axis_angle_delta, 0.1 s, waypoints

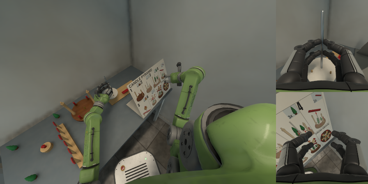R 517 -412 214, 70 -13 -71, -18 -98 0, 51, tips 18 -34 147, 18 34 147, -18 34 147, -18 -34 147. L 603 46 197, 92 -40 0, -40 -92 -1, 2, tips 18 9 146, 18 -9 146, -18 -9 146, -18 9 146. Base. Camera 106 -25 683, 60 -20 -78, -31 -95 0

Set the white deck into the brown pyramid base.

right position: 0.0 0.0 0.1; rotation: 0.19 0.92 0.36 0.5; gripper: 5.2; thumb: 0.0 0.0 0.0; index: 0.0 0.1 0.0; middle: 0.0 0.1 0.0; ring: 0.0 -0.1 0.0
left position: -2.4 1.1 1.4; rotation: -0.07 -0.03 1.00 3.9; gripper: 0.0; thumb: 0.0 -0.9 -0.4; index: 0.0 1.4 -0.6; middle: 0.0 1.3 -0.6; ring: 0.0 -1.3 -0.5
base: 0.0 0.0 0.0
